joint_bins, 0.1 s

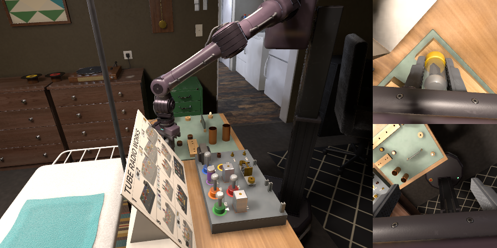R joints 149 -11 -117 71 -78 67 165, 436 88 574, 0 0 -100, 0 -100 0, 110. L joints 57 61 -90 58 -57 1 156, 446 518 44, 0 0 -100, 93 -36 -1, 29. Torso joints 934. Base. Camera 41 1250 595, 35 -81 -46, -93 -37 -5

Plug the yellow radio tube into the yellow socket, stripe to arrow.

128 128 128 128 128 128 128 255 132 134 131 138 122 125 130 0 128 128 128 128
